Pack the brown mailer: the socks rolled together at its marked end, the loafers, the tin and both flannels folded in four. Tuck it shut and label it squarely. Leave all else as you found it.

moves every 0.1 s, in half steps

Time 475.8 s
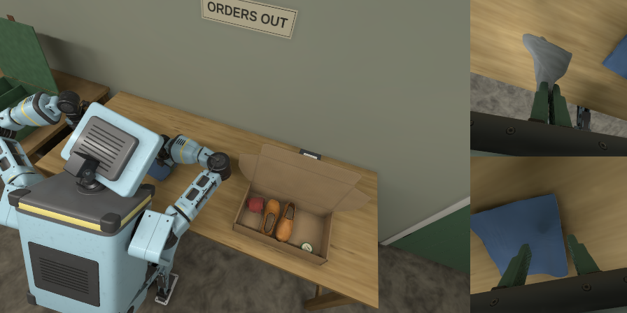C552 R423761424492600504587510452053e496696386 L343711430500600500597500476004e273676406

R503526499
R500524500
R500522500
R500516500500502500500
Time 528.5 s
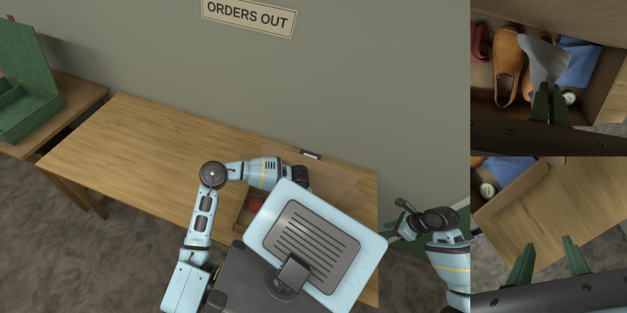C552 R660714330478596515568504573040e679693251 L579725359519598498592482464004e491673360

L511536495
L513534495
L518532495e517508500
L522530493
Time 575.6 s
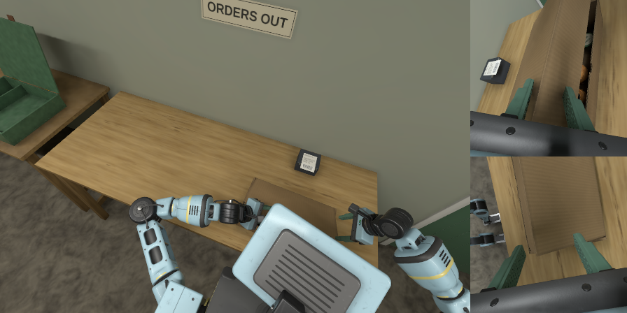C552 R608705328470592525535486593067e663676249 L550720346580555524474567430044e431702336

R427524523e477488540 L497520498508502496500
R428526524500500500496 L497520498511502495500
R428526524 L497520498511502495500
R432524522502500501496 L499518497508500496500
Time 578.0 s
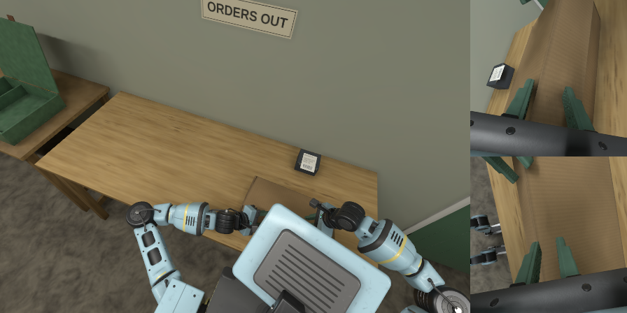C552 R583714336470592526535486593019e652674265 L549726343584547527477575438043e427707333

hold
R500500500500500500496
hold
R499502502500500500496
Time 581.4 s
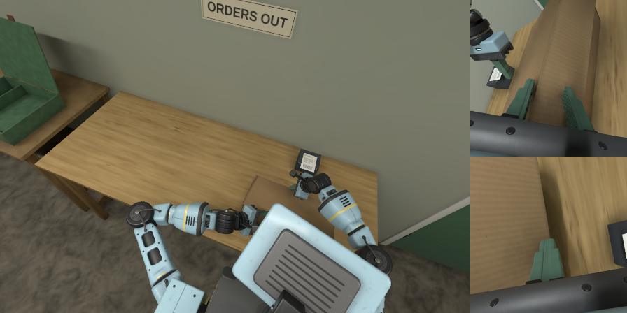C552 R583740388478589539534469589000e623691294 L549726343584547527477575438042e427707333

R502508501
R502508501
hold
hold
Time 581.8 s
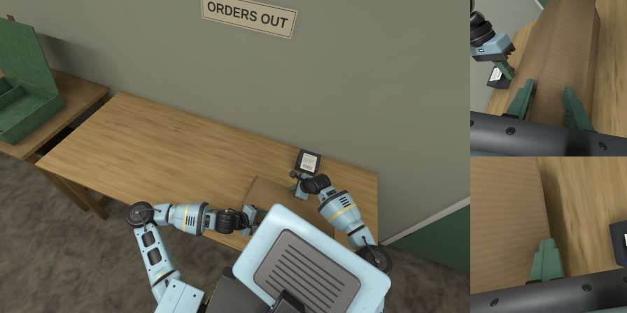C552 R583741388478589539534469589000e623692294 L549726343584547527477575438042e427707333

hold
R499504502
R499508502
R500508500
R500510500
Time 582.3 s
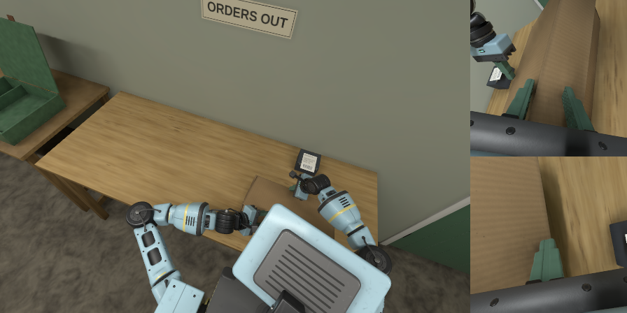C552 R583741388478589540534469589000e623692294 L549726343584547527477575438042e427707333

hold
R502510501
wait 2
L503498507
L502496508
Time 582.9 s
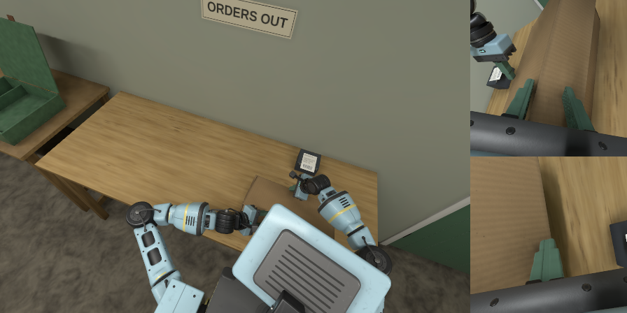C552 R583741388478589540534469589000e623693294 L549726343584548527477575438043e427707334

L503494509
L505492513
R500510500 L506494516
L506498516
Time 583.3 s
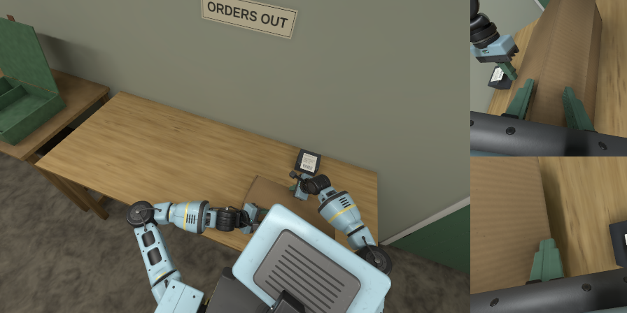C552 R583741388478589540534469589000e623693294 L550725345584548527477575438043e427706334

L506500516
L506500516
L504502515502498501500
L504502515
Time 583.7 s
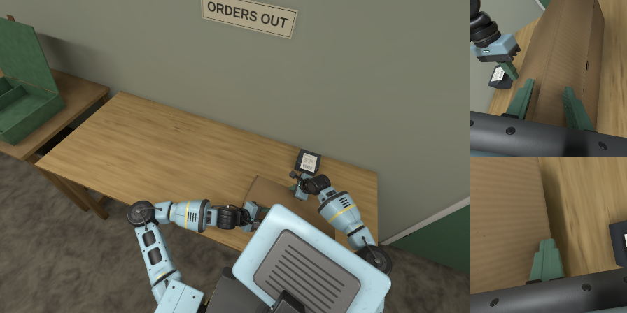C552 R583741389478589540534468589000e623693294 L550725346583548527477575438043e428706334

hold
hold
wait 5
L503500509
L504502512
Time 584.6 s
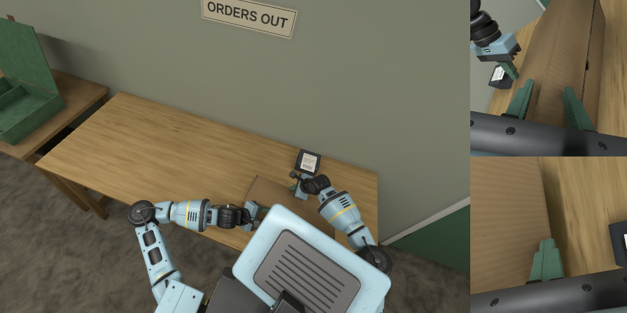C552 R583741389478589540534468588000e623693294 L550724347583548527477575438043e428706334

L504502515
L504502515
L504500515
L505500513
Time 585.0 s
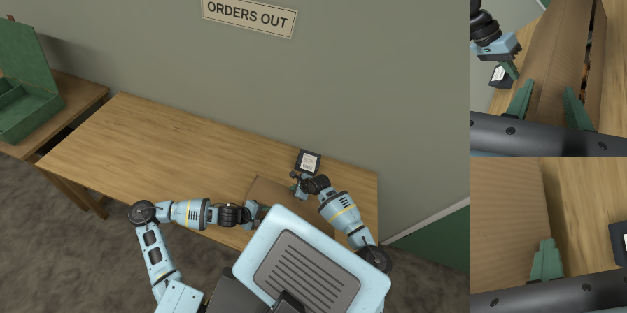C552 R583741389478589540534468588000e623692294 L551724348583548527477575438043e429706335

hold
hold
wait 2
L503506509504498498500
L503510507508498496500
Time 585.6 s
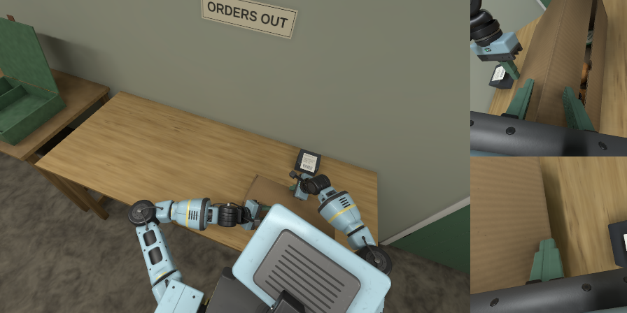C552 R583741389478589540534468588000e623692294 L551725348583548527477575438043e429706335

R499512497 L501516506509500497500
L502520504511500495500
L502524504512498496500
L501522503512498496500
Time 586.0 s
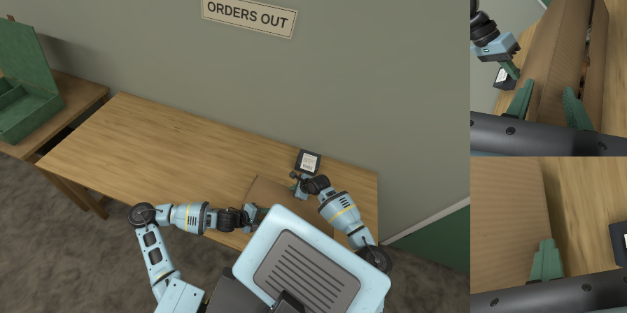C552 R583742389478589540534468588000e623693294 L551728347585544530479580443043e427710334

L501518506511498495500
L501516506511498495500
L502514504508500496500
R499510497 L501512506507500497500
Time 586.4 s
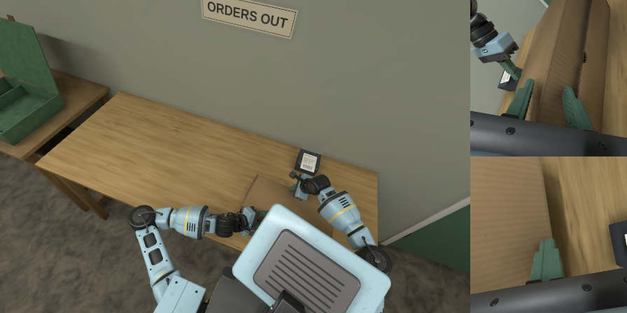C552 R583742389478589540534468589000e623693294 L550732347586539532482584448043e426714332

hold
hold
hold
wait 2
L502500504
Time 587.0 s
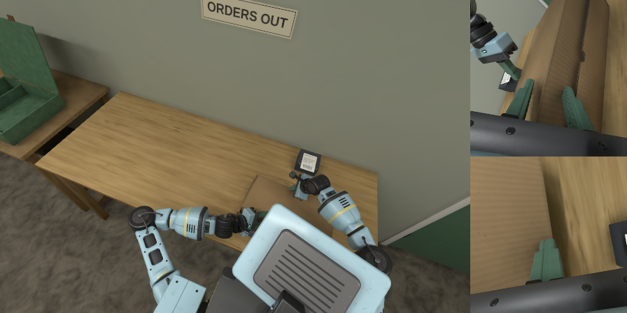C552 R583742389478589540534468588000e623693294 L550732347586538533482584450043e426715332

L502500501
L500500500
L500500500
L499498497
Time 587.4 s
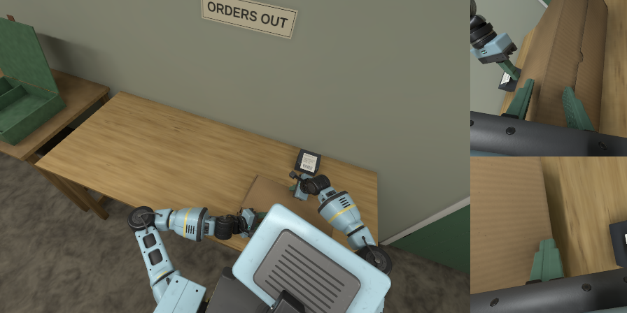C552 R583742389478589540534468589000e623693294 L550732345586538533482584450042e426715332

R499508497 L499498497
R499494494
R498478489
R497462476e515470488
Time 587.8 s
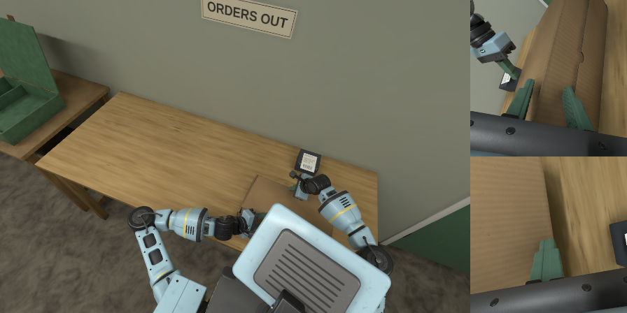C552 R583740387478589539534469589000e624691294 L550732345586538533482585450042e425716332

R493454464497500501500e521462483
R489464449494500501500e530468477
R487478441493500500500e532470474
R488484436493500500500
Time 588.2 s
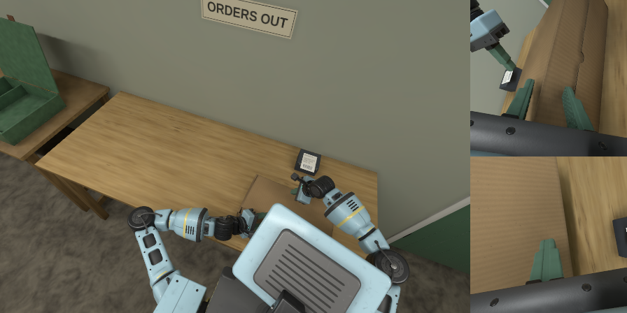C552 R581732377478590537534472590000e630684289 L550732345586538533482585450042e425716332

R486486435493500500500
R486484435494500501500
R486484435494500501500
R488484436492500502500
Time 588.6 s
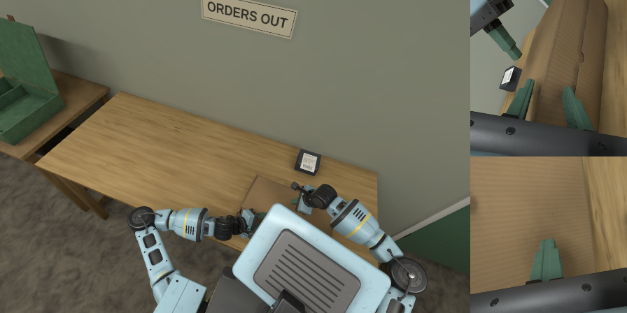C552 R578728362478592533535476591000e637680283 L550732345586538534482585450042e425716332

R488486436492500502500e520476475
R486486435493500500500
R485490437493500500500
R488504446494500501500
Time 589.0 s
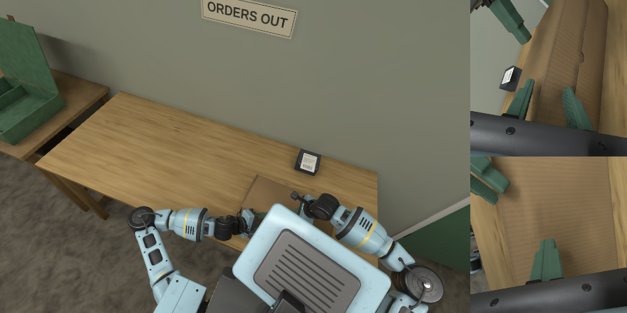C552 R575725348478593528535481592000e641675277 L550732345586538534482585450042e425716332

R491518460496500502500
R494526477
R497524491
R499516497
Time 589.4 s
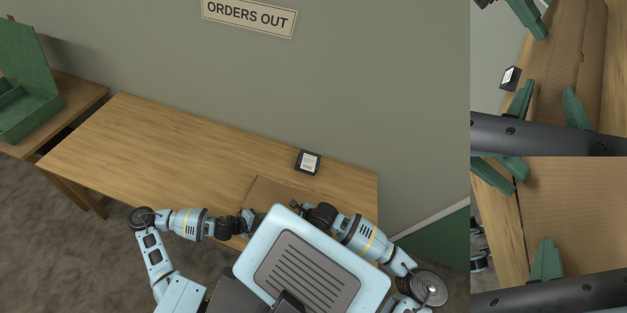C552 R573730342477594527535482592000e644677276 L550732345586538534482585450042e425716332

hold
hold
L490496500496498502500
L477490501493496507500
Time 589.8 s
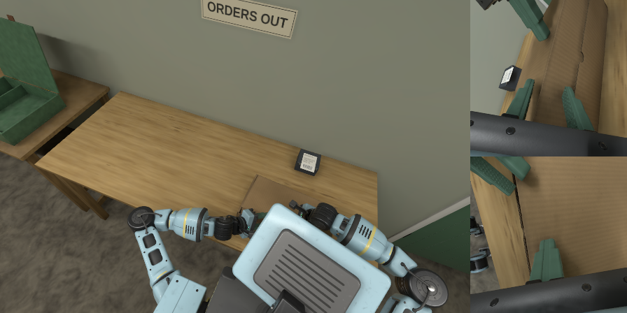C552 R573730342477593527535483592000e644677276 L549732345586539534482584449042e425715332

L466486504488496511500
L459486506484496516500e471452485
R500506500 L461488512480494518500
R500510500 L464490517478492521500
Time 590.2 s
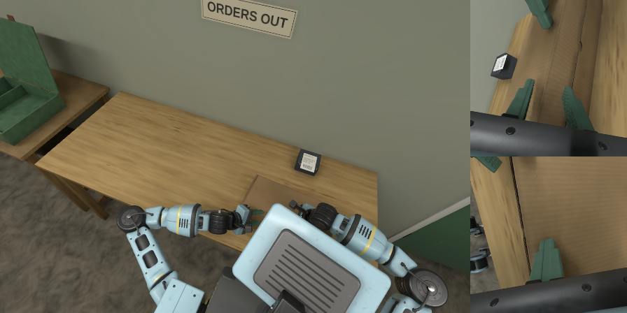C552 R573730342477593527535482592000e644677276 L540729347580551532476575439042e420706329

R499516497 L466492518478492521500
R499520497e500500500 L466492518477494520500
R499520497 L464494517477494520500
R499518497 L465492515478492521500
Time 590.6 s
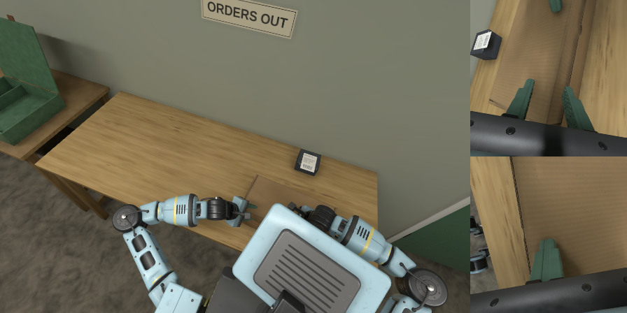C552 R573734341477593527535482592000e644677276 L532727350569568525469559426042e419700328

R499520497 L467492516478492521500
R501518498 L467490516478492521500
R500518500 L465490515478492521500
R500518500 L465490515479494520500
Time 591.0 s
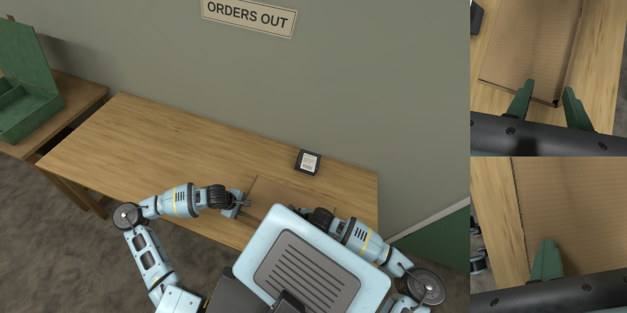C552 R573737341477594527535483592000e645679276 L526725353557580518466543416042e421697329

R500516500 L468492515480494518500
R502516501 L472492512482494516500
R502512501 L479494510485496514500
R502508501 L486494507490496510500e509484504
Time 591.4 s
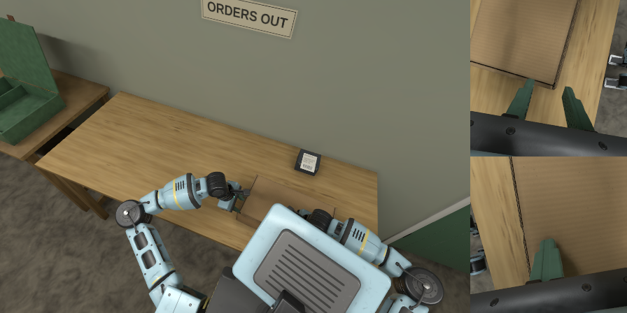C552 R573740341477594526535483592000e645681277 L519723356545589507465525410042e424695331

L492498504
L497500501499500502500
R500502500
hold
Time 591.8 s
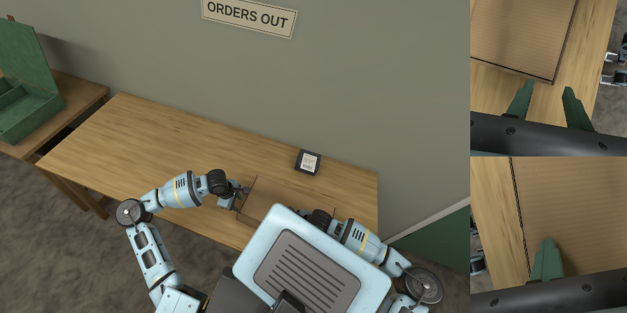C552 R573741341477594526535483592000e645681277 L517722357542591505465521409042e424693331

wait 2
R500504500
R500508500
R500510500
R500510500
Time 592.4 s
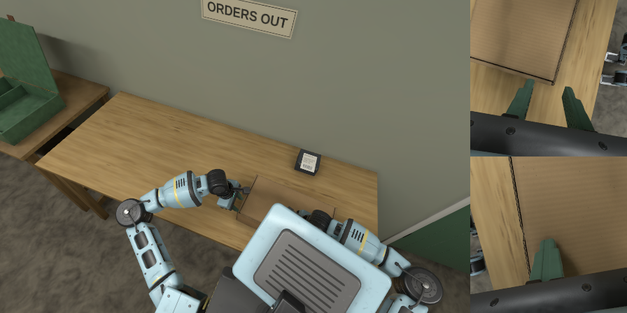C552 R573742341477594527535483592000e645681277 L518722357542591505465521409042e424693331

R500510500
R502510501
hold
hold
hold
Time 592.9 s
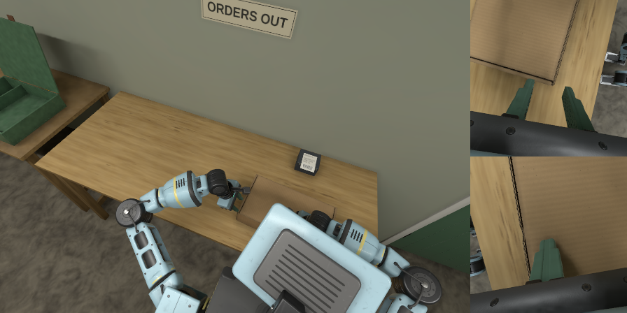C552 R573744341477594526535483592000e645682277 L517722357542591505465521409042e424693331

R501486506502500497540
R505468511506502495500
R508452517510502492500e492468494
R511446522514504490500e488460492
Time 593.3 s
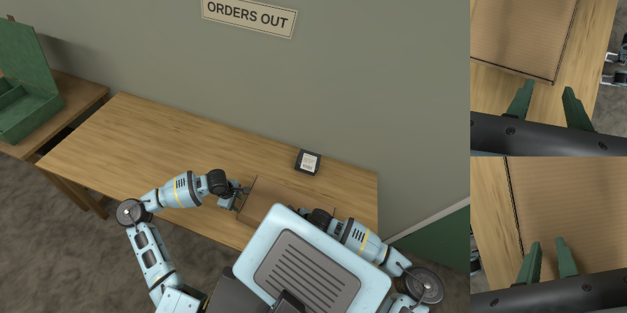C552 R574737343480593531535478591029e644678277 L518723357542591505465521409042e424693331

R516456526519504486500
R521474529523506484500
R523484530524506482500
R525486531525506481500
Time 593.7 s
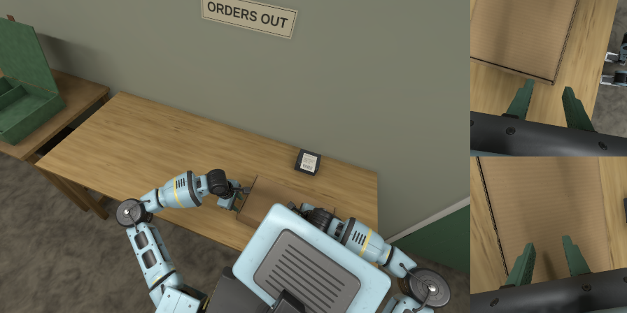C552 R578730349492588546535459584040e642672275 L518722357542591505465521409042e424693331

R523486530525506481500
R523486530525508481500
R526488530525508481500e486484503
R526488530525506481500e489486502
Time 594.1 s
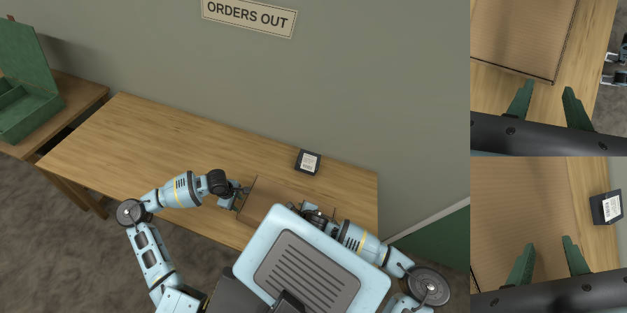C552 R584728356508578562532439573040e640669276 L518722357542591505465521409042e424693331

R525488534525506481500e489492505
R527494542524506482500e484500513
R528502551523506484500
R528510558520506485500
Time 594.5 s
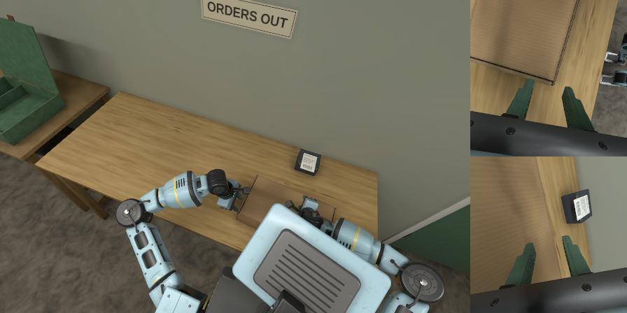C552 R589726365520563575525423559040e637669278 L518722357542591505465521409042e424693331

R529514561519504486500
R529514561518504488500
R528512555515504488500e481522524
R523512547514504490500e481518521
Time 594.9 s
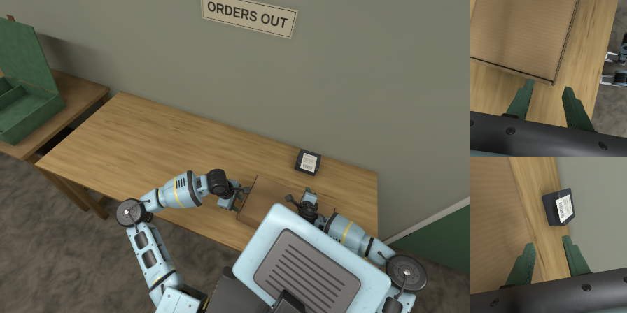C552 R595729377528552581520415548040e633675284 L518722357542591505465521409042e424693331

R519508537513502492500
R514508526509502494500
R507502514
hold
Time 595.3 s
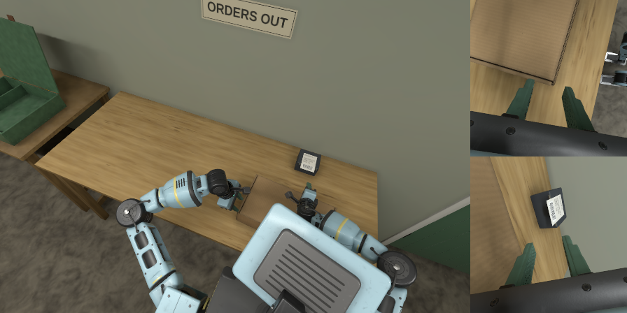C552 R599731385532544584516410541040e631678286 L518722357542591505465521409042e424693331

hold
hold
B501500500
B510500501
B525500502
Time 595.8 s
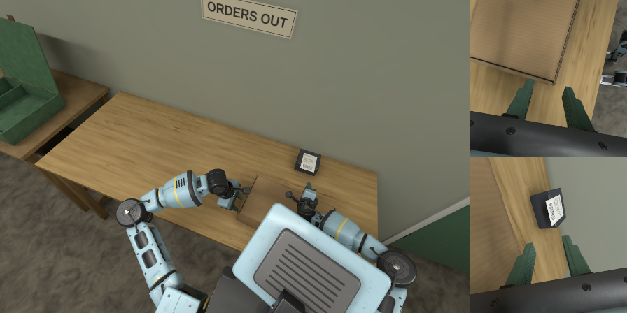C552 R599730385532544584516410541040e632678288 L518722357542591505465521409042e425693332

B539500502
B545501502
B541501502
B529500502
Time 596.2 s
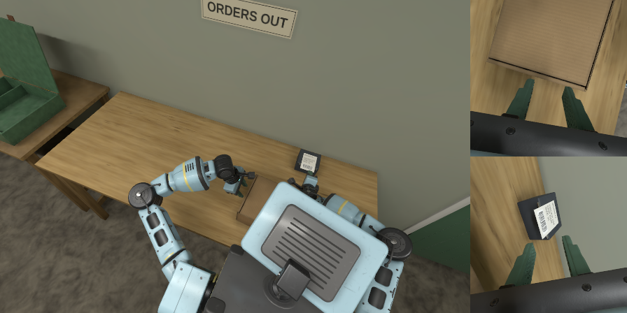C552 R604731404531544584516410542040e637678305 L523723376542591505466521408042e430693348

B512500501
hold
hold
hold
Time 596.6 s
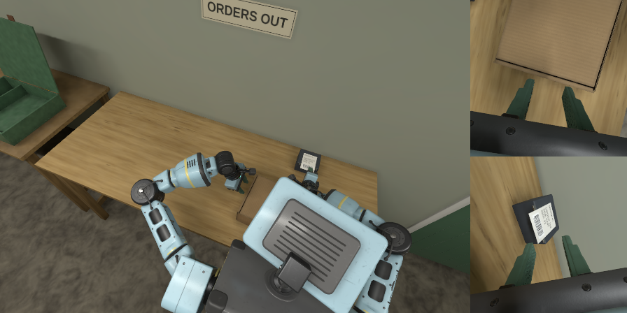C552 R605730406531544584515410541040e638678308 L524722377542591505466521408042e431693351

hold
hold
L500500500
hold
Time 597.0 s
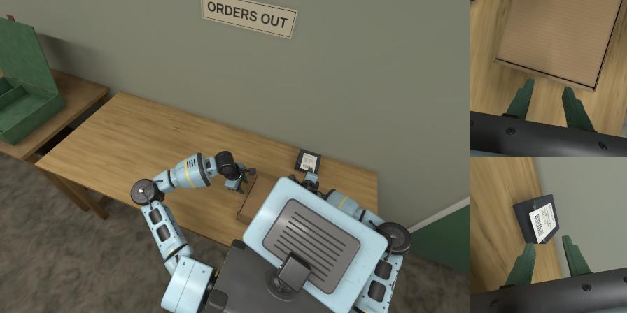C552 R605731406531544584515410541040e638678308 L524722378542591505466521408042e431693351

hold
R503508507
R507514512
R509522516
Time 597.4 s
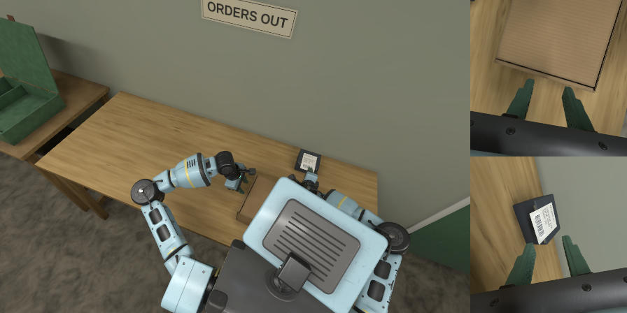C552 R605732408531544584515410541040e638679309 L524723378542591505466521408042e431693351

R511526520501500498500
R511530522
R511530522503500499500
R513530521
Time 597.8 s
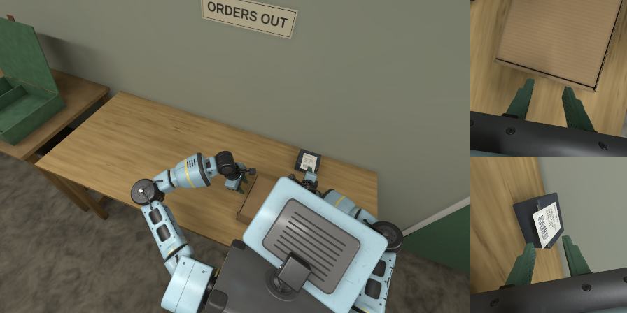C552 R608739412531543585515410540040e637685311 L524723378542591505466521408042e431693351

R513528523
R512526525
R511524527e485516512
R511520530
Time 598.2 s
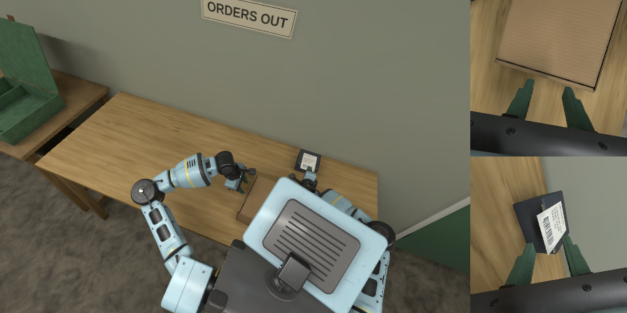C552 R610745418531543585515410540040e635690314 L524723378542591505466521408042e431693351

R512516532
R511516530
R511512527
R508510520
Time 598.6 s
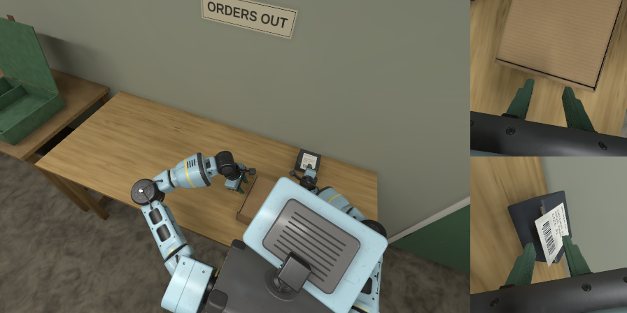C552 R613748424531543585515410540040e632694316 L524723378542591505466521408042e431693351

R505506513
R503504507
hold
hold
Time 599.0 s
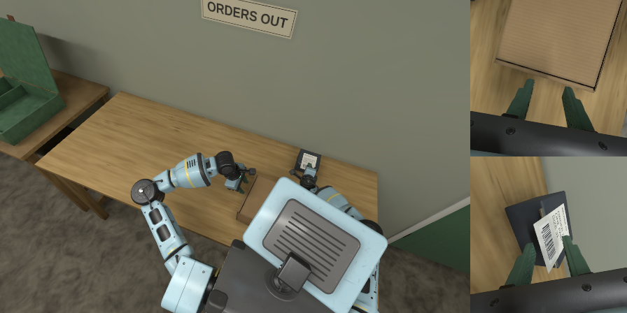C552 R614749426531543585515410540040e631696317 L524723378542591505466521408042e431693351

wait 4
R501500498
hold
hold
hold
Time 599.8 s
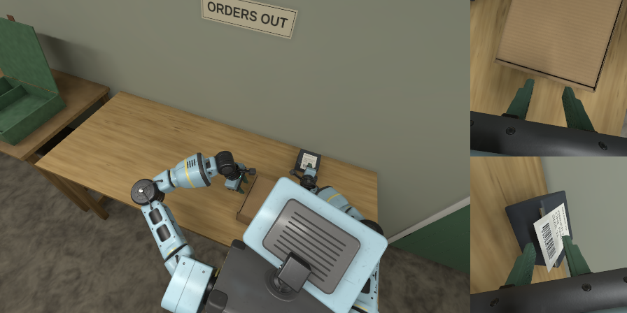C552 R614749426531543585515410540040e631696316 L524723378542591505466521408042e431693351

R500500500500500500460
hold
hold
hold
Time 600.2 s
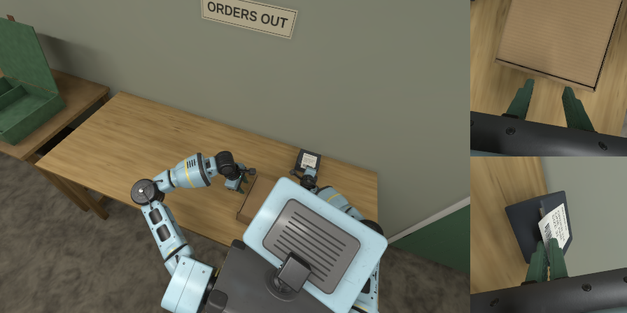C552 R614748426531542585514409539002e631696316 L524722378542591505466521408042e431693351

R500500500
hold
hold
hold
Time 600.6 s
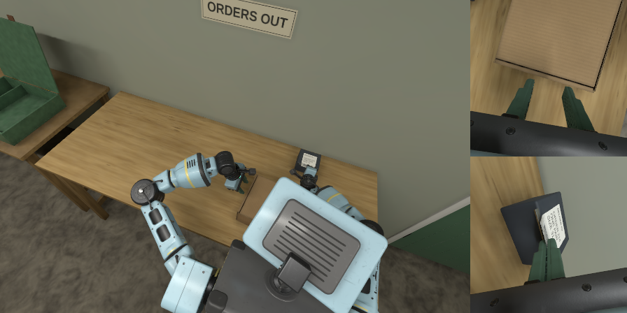C552 R614747427532541586514409538000e631695316 L524722378542591505466521408042e431693351

R499506497
R498498499
R499484502
R502472504
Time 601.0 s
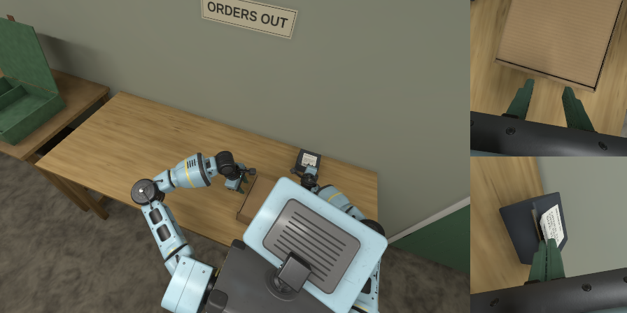C552 R614745427531542585514409540000e631694316 L524723378542591505466521408042e431693351

R503466507
R503468507e497480501
R503468507e493478500
R501468506
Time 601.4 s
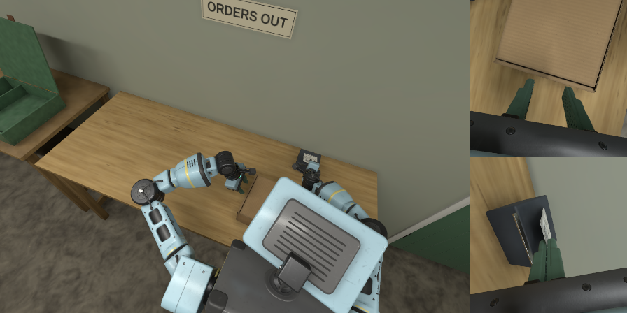C552 R615739428531542585515409540000e630690316 L524722378542591505466521408042e431693351

R501468503
R502468501
R499468497
R498468496
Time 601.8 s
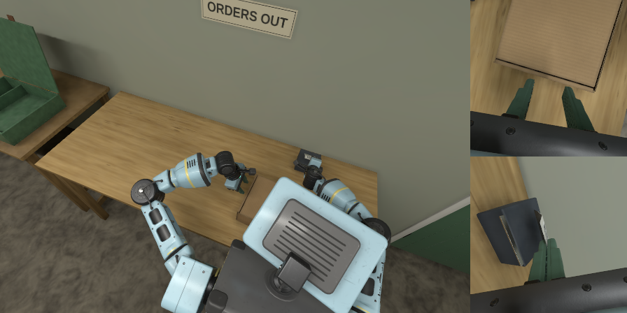C552 R615732428531543585515409540000e630686315 L524723378542591505466521408042e431693351

R499470494
R499476494
R498482496
R498486496
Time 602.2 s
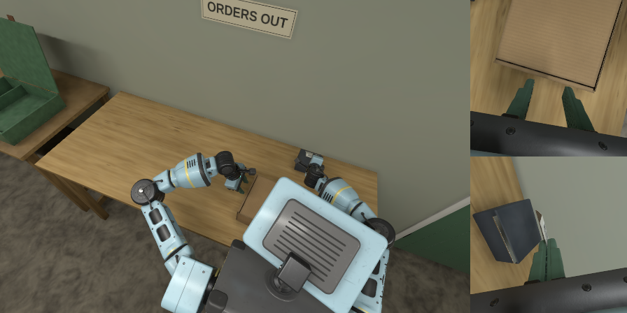C552 R614726427531542585515409540000e631683314 L524722378542591505466521408042e431693351

hold
R500498500
hold
hold
R495494487e503482492 L504502501499500502491
